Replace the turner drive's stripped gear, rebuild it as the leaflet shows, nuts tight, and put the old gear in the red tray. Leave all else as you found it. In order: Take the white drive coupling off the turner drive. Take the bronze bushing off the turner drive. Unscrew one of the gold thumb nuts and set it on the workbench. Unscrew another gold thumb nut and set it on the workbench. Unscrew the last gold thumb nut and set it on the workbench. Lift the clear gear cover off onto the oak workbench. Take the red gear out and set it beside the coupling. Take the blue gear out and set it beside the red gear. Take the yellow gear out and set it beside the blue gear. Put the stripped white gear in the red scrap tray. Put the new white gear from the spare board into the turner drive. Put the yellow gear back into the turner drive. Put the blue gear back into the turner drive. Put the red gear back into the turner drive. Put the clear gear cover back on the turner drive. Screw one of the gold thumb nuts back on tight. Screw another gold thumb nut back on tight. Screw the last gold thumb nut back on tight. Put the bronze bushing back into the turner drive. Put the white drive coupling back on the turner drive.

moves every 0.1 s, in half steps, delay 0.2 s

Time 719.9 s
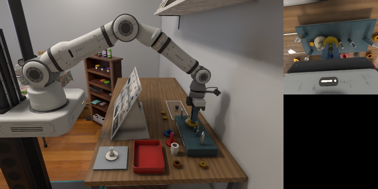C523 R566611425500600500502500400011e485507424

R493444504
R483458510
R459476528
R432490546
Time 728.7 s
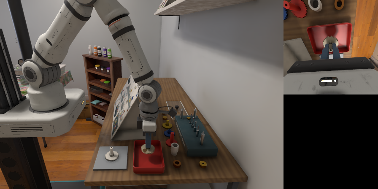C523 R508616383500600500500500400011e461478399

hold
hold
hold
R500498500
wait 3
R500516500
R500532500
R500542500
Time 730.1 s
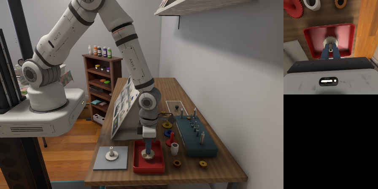C523 R508625383500600500500500400011e466484397

hold
hold
R500500500
R500500500500500500515
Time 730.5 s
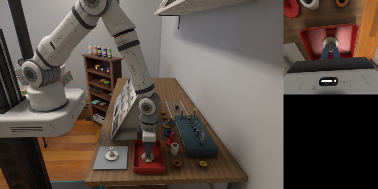C523 R508627383500600500500500400011e468486396

hold
hold
hold
hold
hold
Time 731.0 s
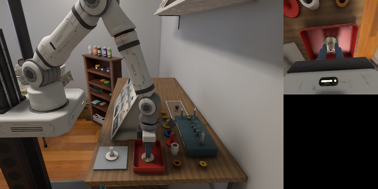C523 R508628383500600500500500400026e468486397

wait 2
R500480500
R500458500
R497432499
R493418500
R470424501
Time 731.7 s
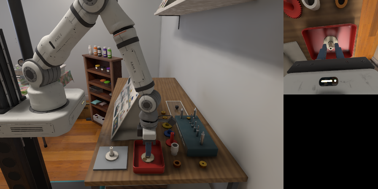C523 R508622383500600500500500400026e463480398

R443440501
R415464500
R397482501
R388498502500498500500
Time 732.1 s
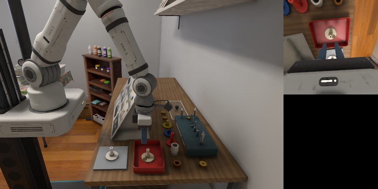C523 R502608383500600500500500400026e454471400

R392510500
R409528499
R434540501
R463540500
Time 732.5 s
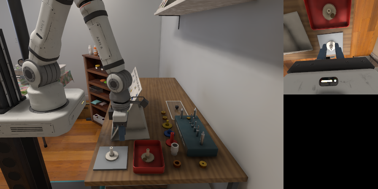C523 R478608383501600500501500400026e442464399

R484530500
R496516500
hold
hold
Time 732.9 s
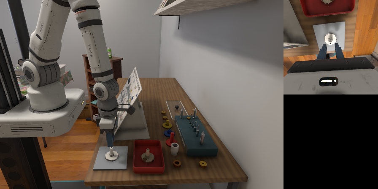C523 R471615383500600500501500400026e445467396

hold
R501512502
R501528502
R501540502
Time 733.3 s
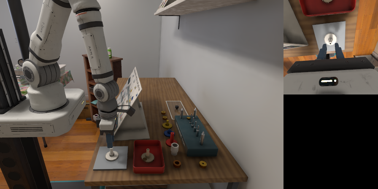C523 R471616383500600500501500400026e446467395

R500542500
R498536501
R500524500
R500512500
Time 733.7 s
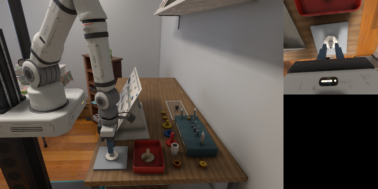C523 R471625383500600500501500400026e454474392

hold
hold
hold
R500498500500500500474
hold
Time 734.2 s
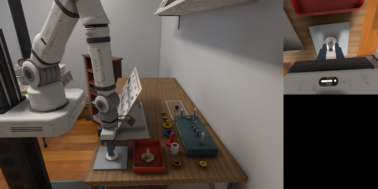C523 R471626383500600500501500400026e455476391

hold
hold
hold
hold
hold
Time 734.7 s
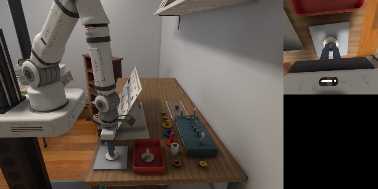C523 R471626383500600500501500400012e455475391

hold
R500480500
R500458500
R504426502
R507404505
